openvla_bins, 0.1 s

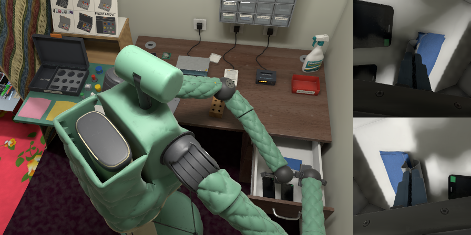R 660 304 1737, 13 9 99, -13 99 -8, 2. L 539 291 1756, 13 10 99, 13 -99 8, 3. Base. Camera 1673, -5 -59 -81

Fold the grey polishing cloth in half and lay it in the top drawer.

128 130 129 124 128 128 0 128 130 128 126 126 129 11 128 128 128
